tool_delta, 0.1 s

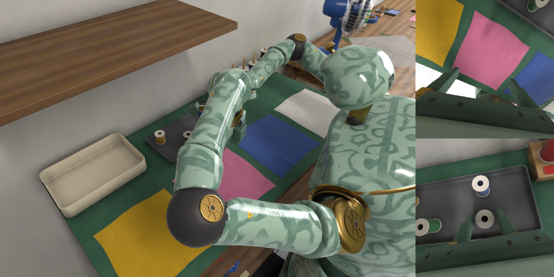R 25 647 783, -40 84 36, 66 -1 75, 50. L 45 530 494, 0 100 0, 53 0 85, 110. Base. Camera 1480, 0 69 72, 100 0 0

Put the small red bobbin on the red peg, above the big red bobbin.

R501501500500500500497 L500500500 B500500500
